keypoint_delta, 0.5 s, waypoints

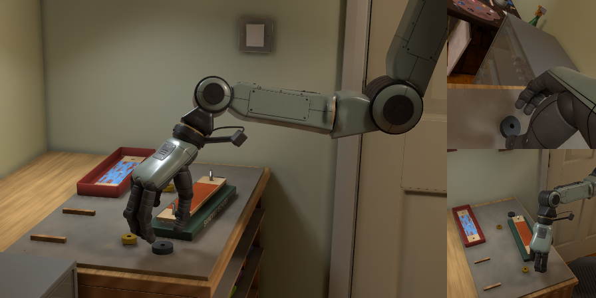R -102 504 1261, 0 100 0, -79 0 -61, 48, tips 20 23 148, 31 90 150, 8 89 150, -13 49 80. Camera 1407, 0 27 96, 100 -2 0

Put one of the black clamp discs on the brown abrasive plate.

R501527500492499494507499506t500505500i500495500m500495500r500500500
